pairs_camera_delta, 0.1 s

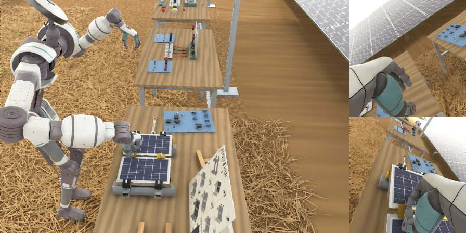R -216 193 1686, -3 83 55, 44 -49 76, 0, tips 24 43 133, 27 71 136, 9 54 87. L -319 -509 2404, -2 82 57, -100 -3 2, 40, tips 21 -28 153, 33 -89 155, 9 -88 155. Base. Camera 1232, 2 -83 -56

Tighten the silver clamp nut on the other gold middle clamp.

R: position x=-2 y=+1 z=+0 rotation rx=+0.2 ry=+16.2 rz=+10.0 thumb thumb_x=+1 thumb_y=+5 thumb_z=-1 index index_x=+0 index_y=-6 index_z=-3 middle middle_x=+0 middle_y=+0 middle_z=-1 | L: position x=+1 y=+0 z=+0 rotation rx=+0.1 ry=+0.0 rz=+0.0 grip=-1 thumb thumb_x=+0 thumb_y=+0 thumb_z=+0 index index_x=+0 index_y=+0 index_z=+0 | base forward=+0 left=+0 turn_left=+0.0
